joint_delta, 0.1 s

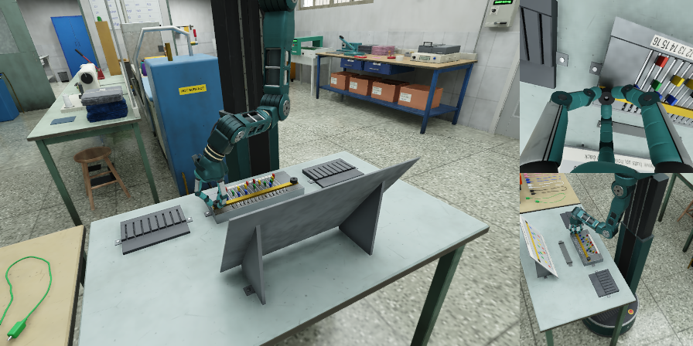R joints 70 1 98 -30 -72 -130, 154 -352 878, 0 0 -100, 46 89 0, 19, tips 0 -17 152, 15 9 152, -16 9 152. Torso joints 808. Base. Camera 836 -685 1375, -70 53 -48, 63 78 -6

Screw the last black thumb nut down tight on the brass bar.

R485517481454439603485t500523487i470483478m531482477 B500500500
